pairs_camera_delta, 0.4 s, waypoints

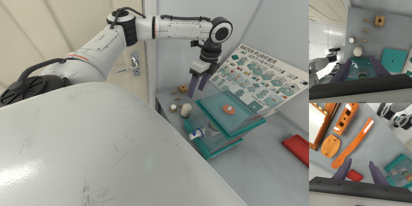R 497 269 174, 13 51 85, -79 -47 40, 67. L 201 -57 544, 0 66 75, 79 -46 41, 72. Base. Head 54 49. Camera 566, 0 -66 -75

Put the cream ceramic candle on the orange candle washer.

R: position x=+0 y=+0 z=+0 | L: position x=-17 y=+44 z=+42 rotation rx=+0.1 ry=+1.5 rz=+1.7 | base forward=+0 left=+0 turn_left=+0.0
